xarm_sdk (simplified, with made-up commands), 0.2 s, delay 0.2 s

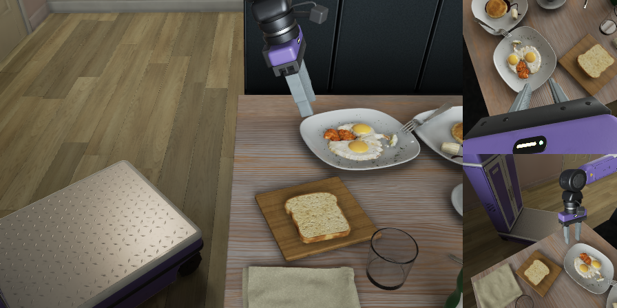R 437 -581 122, 21 -32 -93, -80 -59 2, 44. Camera -160 -1073 606, 49 61 -63, 76 -64 -3
arm.set_servo_cartesian([436.6, -581.1, 121.8, 178.6, -22.1, -53.1])
arm.set_gripper_position(338)

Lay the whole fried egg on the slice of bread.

arm.set_servo_cartesian([472.5, -630.5, 84.4, 178.7, -24.0, -56.9])
